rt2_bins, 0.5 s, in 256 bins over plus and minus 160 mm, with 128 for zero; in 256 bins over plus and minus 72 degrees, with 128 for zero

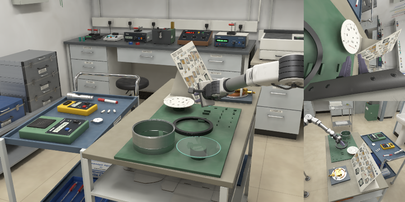R 875 -126 110, 56 -69 -46, 30 -36 89, 21. Base. Camera 547 1307 632, 34 -87 -35, -93 -36 -2

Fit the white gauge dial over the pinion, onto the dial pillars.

0 136 122 114 123 123 160 207 128 128 128
